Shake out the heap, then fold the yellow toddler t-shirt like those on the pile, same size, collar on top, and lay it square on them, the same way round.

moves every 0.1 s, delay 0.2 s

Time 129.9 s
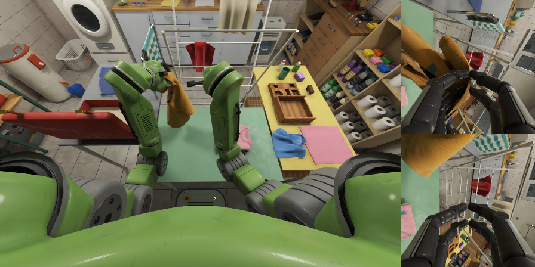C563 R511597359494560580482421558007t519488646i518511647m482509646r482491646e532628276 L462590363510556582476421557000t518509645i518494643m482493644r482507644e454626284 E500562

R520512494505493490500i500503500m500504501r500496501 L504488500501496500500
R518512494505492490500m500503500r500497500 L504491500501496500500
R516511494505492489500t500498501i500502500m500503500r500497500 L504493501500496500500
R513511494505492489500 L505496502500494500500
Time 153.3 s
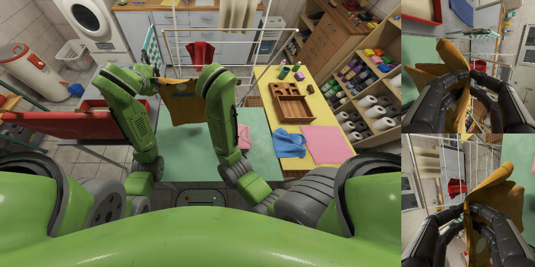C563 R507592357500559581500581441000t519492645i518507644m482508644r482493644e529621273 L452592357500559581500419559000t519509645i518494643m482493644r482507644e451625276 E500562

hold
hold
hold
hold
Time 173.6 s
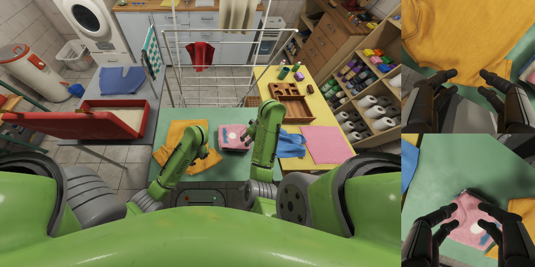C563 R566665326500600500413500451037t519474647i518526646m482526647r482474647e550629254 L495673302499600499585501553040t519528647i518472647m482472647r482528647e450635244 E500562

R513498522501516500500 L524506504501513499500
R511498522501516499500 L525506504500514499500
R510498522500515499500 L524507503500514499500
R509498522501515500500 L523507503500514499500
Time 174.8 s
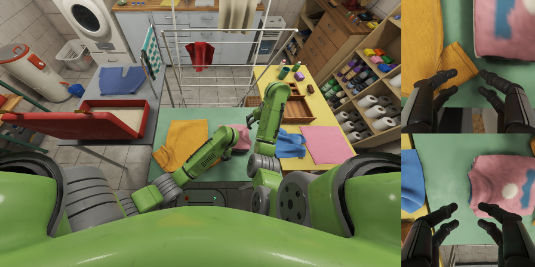C563 R576664348500600500400500500037t519474647i518526646m482526647r482474647e557628278 L524683307500600499600500500040t519528647i518472647m482472647r482528647e466633258 E500562

hold
hold
R499500498
hold
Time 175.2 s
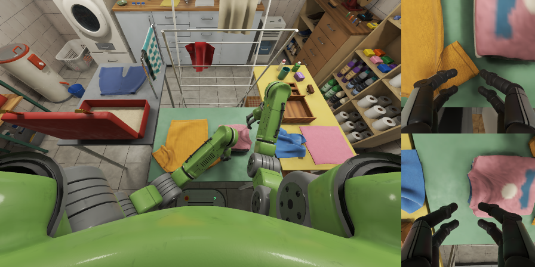C563 R576664348500600500400500500037t519474647i518526646m482526647r482474647e557628278 L524683307500600499600500500040t519528647i518472647m482472647r482528647e466633257 E500562

hold
hold
L500507500
L501514501
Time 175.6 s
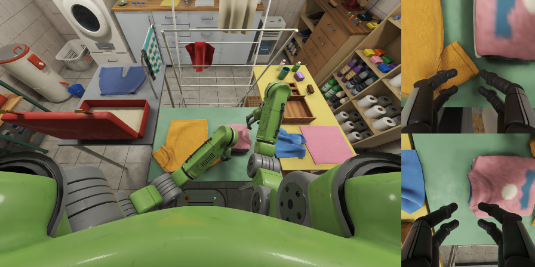C563 R576664347500600500400500500037t519474647i518526646m482526647r482474647e557628278 L524683307500600499600500500040t519528647i518472647m482472647r482528647e466633258 E500562

L502516501
L502514500
L501511499
L499509499
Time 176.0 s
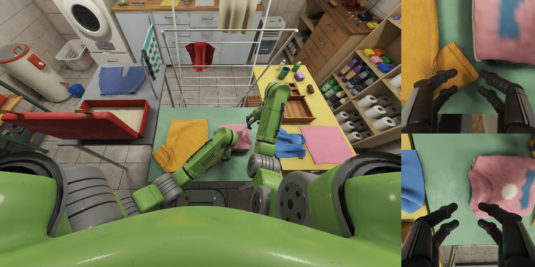C563 R576664347500600500400500500037t519474647i518526646m482526647r482474647e557628278 L525688307500600499600500500040t519528647i518472647m482472647r482528647e466634258 E500562

L499507500
L499506499
L500504499
L499504499
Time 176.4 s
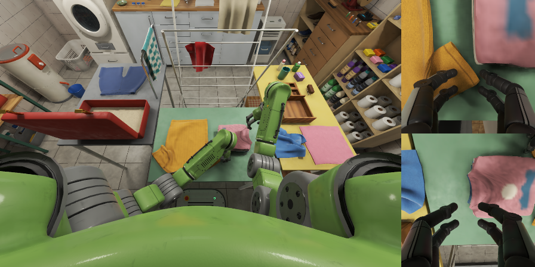C563 R576664347500600500400500500037t519474647i518526646m482526647r482474647e557628278 L525692308500600499600500500040t519528647i518472647m482472647r482528647e466635258 E500562

hold
hold
Lt500498500i500502500m500502500r500498500
L498503499t500493498i500509498m500509498r500491498
L497502499t500496500i500504500m500504500r500496500
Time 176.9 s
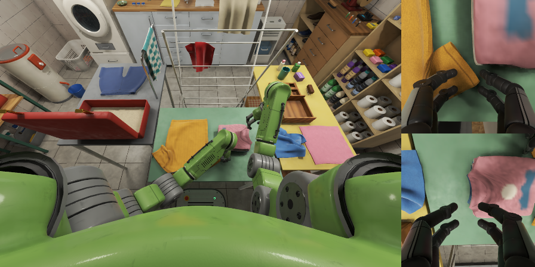C563 R576664348500600500400500500037t519474647i518526646m482526647r482474647e557628278 L525693308500600500600500500040t519528647i518472646m482472646r482528647e467635258 E500562

L497502498t500494499i500508499m500508499r500491498
Lt500486496i500520494m500520494r500480493
L498501498t500476490i500532486m500532486r500467485
L498501499t500478490i500529485m500529485r500471485
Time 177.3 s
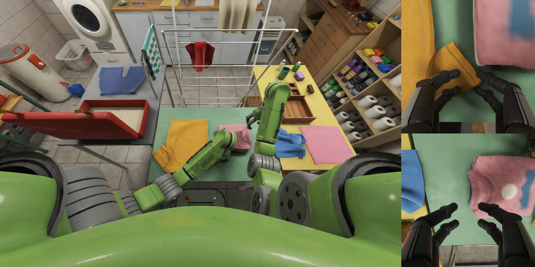C563 R576664347500600500400500500037t519474647i518526646m482526647r482474647e557628278 L524693308500600500600500500025t519521646i518480645m482480645r482519645e466635258 E500562

L498500499t500488495i500516493m500518492r500482492
L498499499t500490497i500512495m500515494r500486494
L497499499t500489496i500514494m500516493r500484493
Li500515494m500514494r500486494
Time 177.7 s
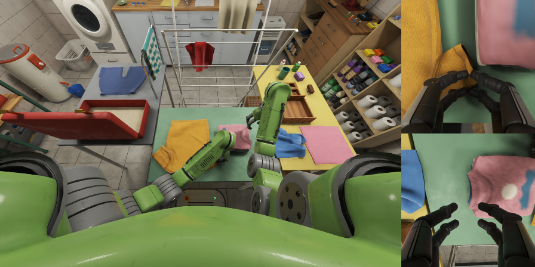C563 R576664347500600500400500500037t519474647i518526646m482526647r482474647e557628278 L524693307500600499600500500000t519510642i518494641m482493642r482507642e466636257 E500562

Lt500490496i500513495m500511495r500488495
Lt500489496i500515494m500513494r500487494
L498500500t500488495i500515493m500515493r500485493
Lt500485493i500519490m500519490r500481490
L498500499t500481490i500523486m500523487r500477487
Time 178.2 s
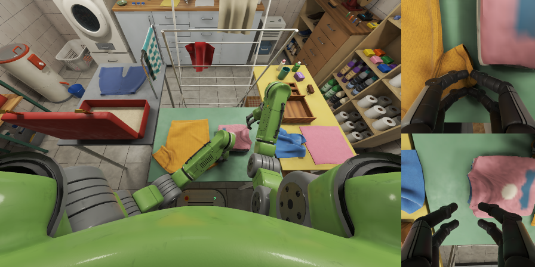C563 R576664347500600500400500500037t519474647i518526646m482526647r482474647e557628278 L523693308500600500600500500000t519509644i518494643m482494642r482505642e465636257 E500562

Lt500480490i500525486m500524486r500476486
L498500499t500480489i500526485m500525485r500475485
Li500527484m500526484r500475484
Lt500479488r500474484
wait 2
R498499502 L497495499
R497499506 L495489499
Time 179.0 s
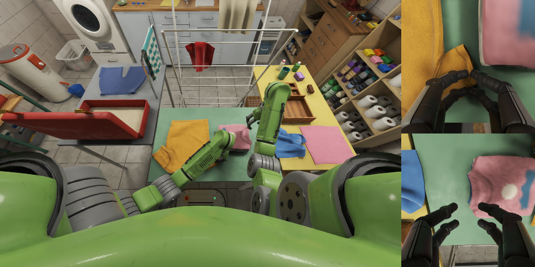C563 R576664347500600500400500500037t519474647i518526646m482526647r482474647e557628278 L523693308500600500600500500000t519509644i518494643m482495643r482504643e465636257 E500562

R496500507 L493487499
R495500507 L492488499
R495500507e499495506 L491488499e498500499
R494500508e499495506 L491488499e496499498
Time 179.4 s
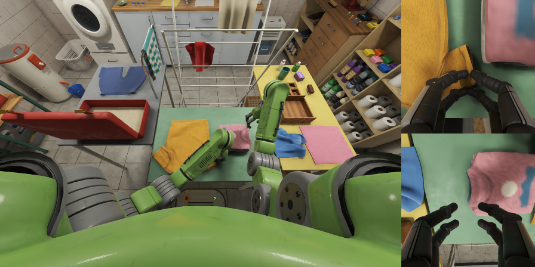C563 R575664350500600500400500500037t519474647i518526646m482526647r482474647e557628280 L521689307500600500600500500000t519509644i518494643m482494643r482504643e463635256 E500562

R493501508e498498507 L489489500e495497497
R493501508 L487490500e494496497
R490501509 L485489500
R486501510 L484490499
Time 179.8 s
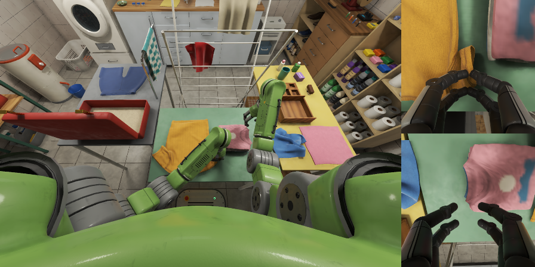C563 R572666354500600499400500500037t519474647i518526646m482526647r482474647e556627283 L517685308500600500600500500000t519509644i518494643m482494643r482504643e461635255 E500562

R482501511 L483491499
R477502512 L482492499
R473502513 L482493500
R471502513 L482496500
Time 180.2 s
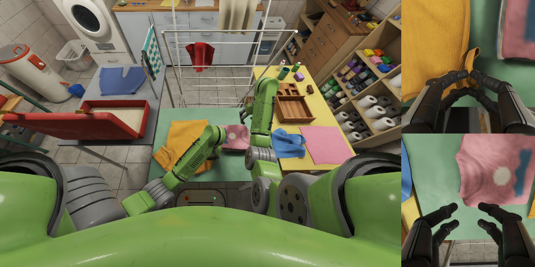C563 R567667358500600500400500500037t519474647i518526646m482526647r482474647e555627286 L511682308500600500600500500000t519509644i518494643m482494643r482504643e458634253 E500562

R469502512 L483498499501500500500
R468503512 L484499499503500499500
R468503510 L484500499503500498500
R469503508 L483500499503500498500
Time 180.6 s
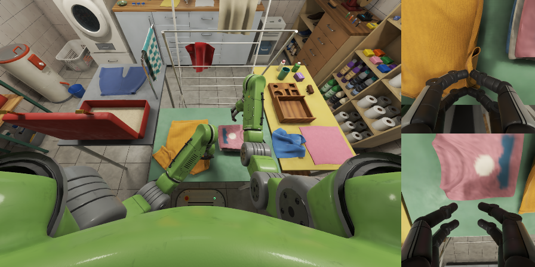C563 R555668364500600499400500500037t519474647i518526646m482526647r482474647e551626290 L503680308501600500600499500000t519509644i518494643m482494643r482504643e455634250 E500562

R471504505 L483501499503500498500
R474504503 L484501499502500498500
R476505501 L484502499502500498500
R478505500 L485502499503500499500
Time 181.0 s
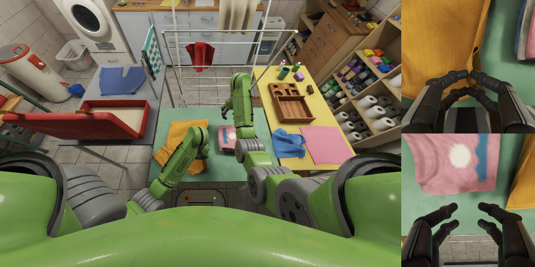C563 R542670368500600499400500500037t519474647i518526646m482526647r482474647e546625294 L497680308504600505600496500000t519509644i518494643m482494643r482504643e450635244 E500562

R479506498 L491501499502500499500
R480507499
R480508499
R481509499
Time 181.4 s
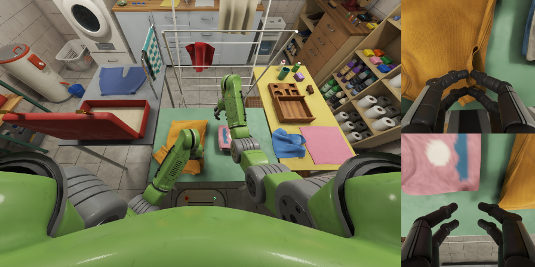C563 R532673369500600500400500500037t519474647i518526646m482526647r482474647e542626294 L491680308507599508600493500000t519509644i518494643m482494643r482504643e447635239 E500562

R481510499
R481510499
R481510499
R483511498
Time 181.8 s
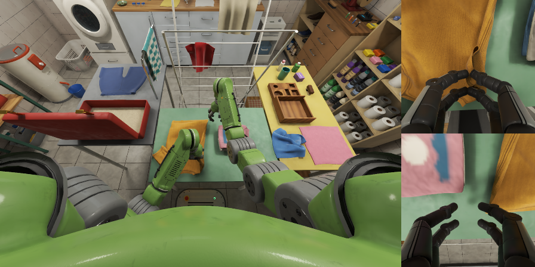C563 R522678369500600500400500500037t519474647i518526646m482526647r482474647e537626294 L491681308507599508600493500000t519509644i518494643m482494643r482504643e447635239 E500562

R484511499
R485510499
R490507499
hold
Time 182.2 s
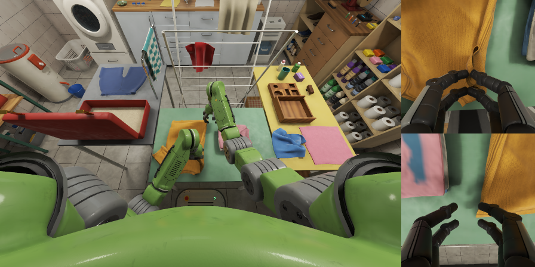C563 R515683369500600500400500500037t519474647i518526646m482526647r482474647e534626295 L491681308507599508600493500000t519509644i518494643m482494643r482504643e447635239 E500562

hold
hold
hold
R501499499
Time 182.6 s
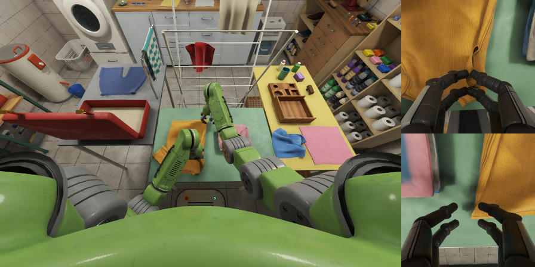C563 R513684369500600500400500500037t519474647i518526646m482526647r482474647e534626295 L491681308507599508600493500000t519509644i518494643m482494643r482504643e447635239 E500562

hold
R501499499
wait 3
R497504499500500501500
R495510500500500502500
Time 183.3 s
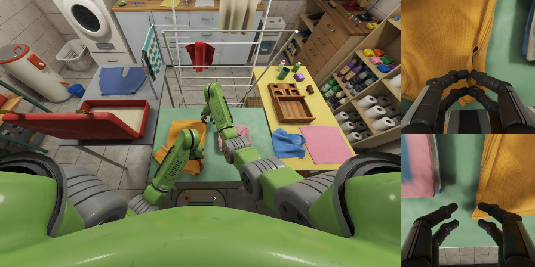C563 R514684369500600500400500500037t519474647i518526646m482526647r482474647e534626295 L491681308507599508600493500000t519509644i518494643m482494643r482504643e447635239 E500562

R494512500500500503500
R495511499500500504500
R496510499501500504500
R497509499501500503500 L500499498
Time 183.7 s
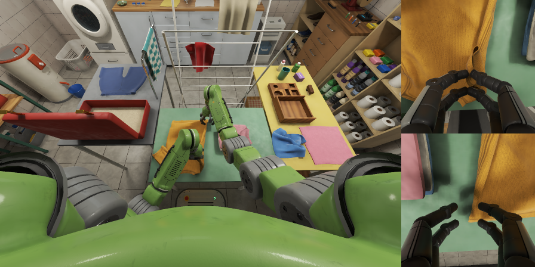C563 R511688369497600499400497500037t519474647i518526646m482526647r482474647e534626295 L491681308507599508600493500000t519509644i518494643m482494643r482504643e447635239 E500562

R498508499
R499506499
R499506499
R499505500
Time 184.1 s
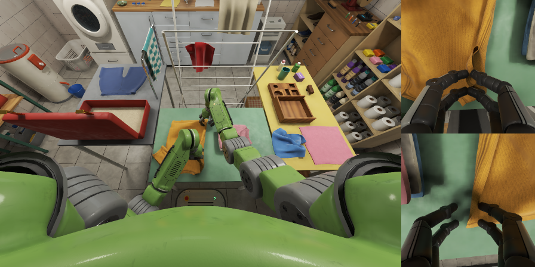C563 R510693369493600500400493500037t519474647i518526646m482526647r482474647e534626295 L491680308507599508600493500000t519509644i518494643m482494643r482504643e447635239 E500562

hold
R500505498
hold
Rt499500500
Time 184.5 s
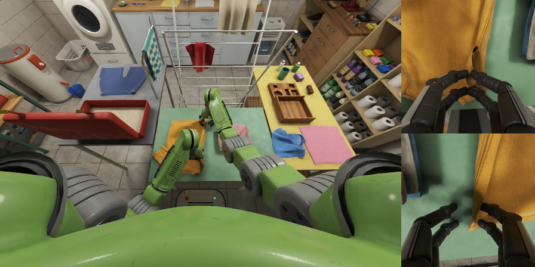C563 R510693370494600500400494500037t519474646i518526646m482526647r482474646e534626296 L491680308507599508600493500000t519509644i518494643m482494643r482504643e447635240 E500562

Rt499502500i500498500m500498500r500502500
R499504498t500505499i500492498m500492498r500508498
Rt500512497i500482495m500482495r500518495
Rt500521493i500472489m500471489r500528489
R499502498t500519493i500475489m500475489r500525490
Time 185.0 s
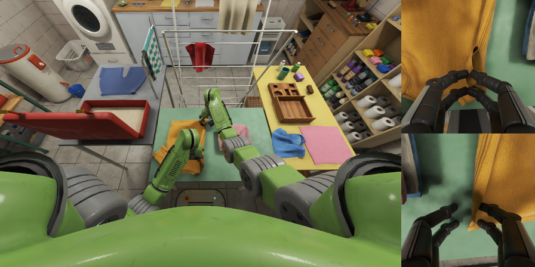C563 R509693370494600500400494500029t518476646i518522645m482522646r482478645e534626296 L491680308507599508600493500000t519509644i518494643m482494643r482504643e447635240 E500562

R498500498t500510498i500488496m500488496r500512497
R498499498500500500500t500492504i500511506m500508505r500491505
R498499499t500496503i500504504m500501503r500497503
R498500499500500499500t500502500i500496500m500494499r500505499
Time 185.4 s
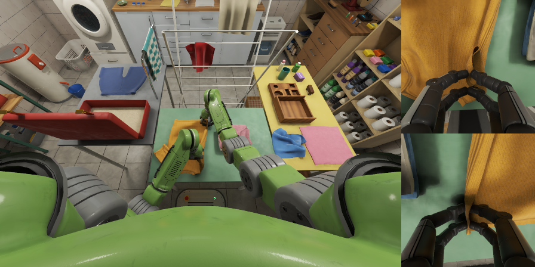C563 R509694369493600500400493500000t518490642i518506640m482508642r482492641e534626295 L491680308507599508600493500000t519509644i518494643m482494643r482504643e447635239 E500562

R498501499t500508498i500487495m500488495r500513495
R498501499t500509497i500487495m500487495r500513495
R497500499500500499500t500513494i500482491m500481490r500520490
Rt500515493i500479489m500478488r500523488
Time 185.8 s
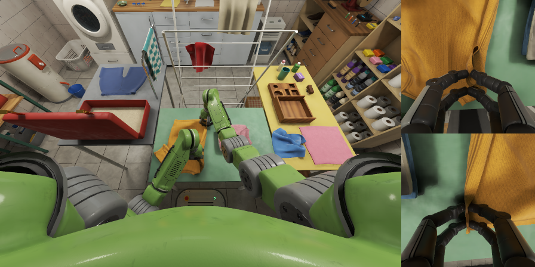C563 R508694370494600500400494500000t518490644i518506643m482507643r482491644e533626296 L491680308507599508600493500000t519509644i518494643m482494643r482504643e447635239 E500562

R498501499500500499500t500519491i500474485m500473484r500528484
R498501499t500520490i500474484m500472483r500529483
Ri500473483
R499501498500500499500t500520489m500471483
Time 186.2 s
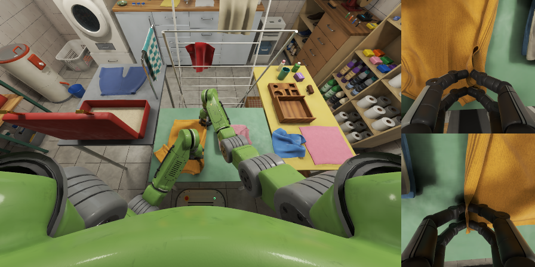C563 R507694370496600500400496500000t519490644i518506643m482507643r482491644e532625296 L491680308507599508600493500000t519509644i518494643m482494643r482504643e447635239 E500562

Rr500529483
Ri500472483
Rr500530482
hold
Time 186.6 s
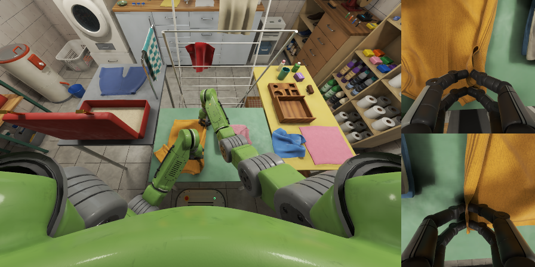C563 R507694370497600500400497500000t518490644i518506643m482507644r482491644e532625296 L491680308507599508600493500000t519509644i518494643m482494643r482504643e447635239 E500562

hold
R499497498 L497501499
R498493498500500498500 L494503499
R496492499500500497500m500471482 L493504499
R495492499 L494503499
R495492500500500499500 L494503499
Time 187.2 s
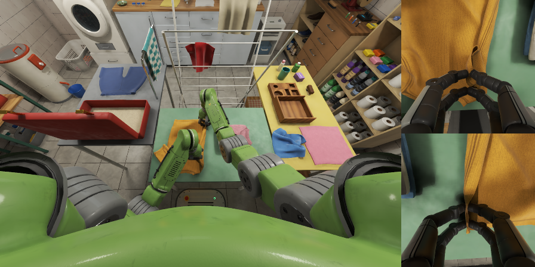C563 R506692369498600500400498500000t519490644i518506643m482507644r482491644e531625296 L489681308507599508600493500000t519509644i518494643m482494643r482504643e446635238 E500562

R494494499 L494504499
R492495499 L494504499
R490496499 L495504499
R490496499 L495504500499500501500
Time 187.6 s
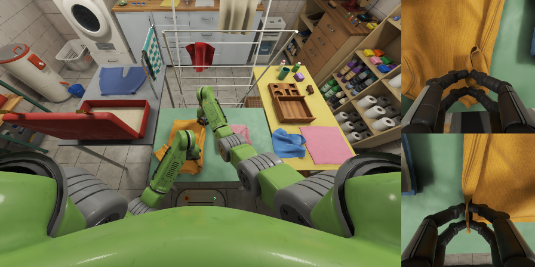C563 R503690369500600500400500500000t518490644i518506643m482507644r482491644e529624297 L487683308507599508600493499000t519509644i518494643m482494643r482504643e446636236 E500562

R491497499 L495504500498500502500
R492498499 L496504500498500502500
R492500499 L496505499498500503500
R492502499 L496505499498500503500
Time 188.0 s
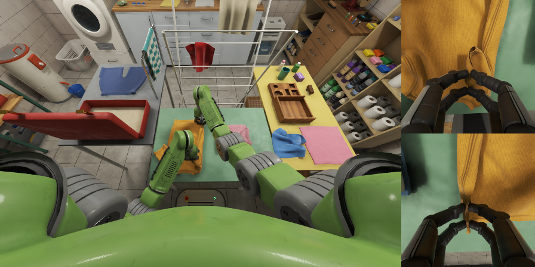C563 R499688369500600500400500500000t518490644i518506643m482507644r482491644e527622297 L484685308505600506600495500000t519509644i518494643m482494643r482504643e446636237 E500562

R492502499 L497505499497500502500
R493503499 L497506499497500502500
R494504499 L497505500498500502500
R497502499
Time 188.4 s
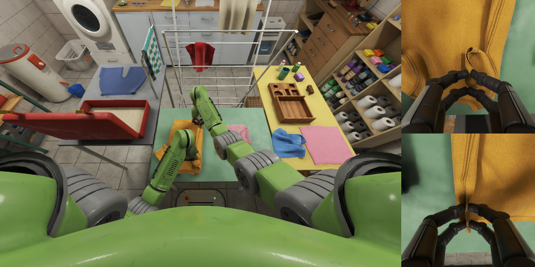C563 R496689369500600500400500500000t519490644i518506643m482507644r482491644e525621298 L483687308502600502600498500000t519509644i518494643m482494643r482504643e447636238 E500562

R499500499 L500500499
hold
hold
hold
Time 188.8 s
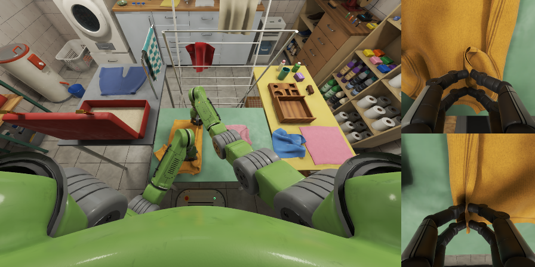C563 R494691369500600500400500500000t519490644i518506643m482507644r482491644e525620298 L482689308500600500600500500000t519509644i518494643m482494643r482504643e447636239 E500562

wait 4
L500500499
R500500499 L498502499
R499500499 L496503499
R498500499 L496503499
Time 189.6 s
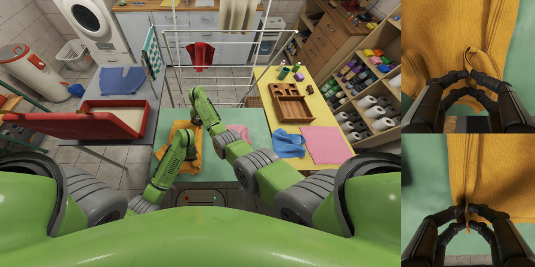C563 R494691369500600500400500500000t519490644i518506643m482507644r482491644e525620299 L482689308500600500600500500000t519509644i518494643m482494643r482504643e447636239 E500562

R498500499t500519490i500474484m500473483r500529483 L496502499t500481490i500525486m500524486r500476486
R498500499t500518491i500476486m500475485r500526485 L497501499t500484492i500521489m500521489r500480489
R498500499t500517492i500477487m500476486r500525486 L497500499t500485492i500519490m500519490r500482490
R498499499t500512495i500484492m500482491r500519491 L498499500t500489495i500513494m500513494r500488494
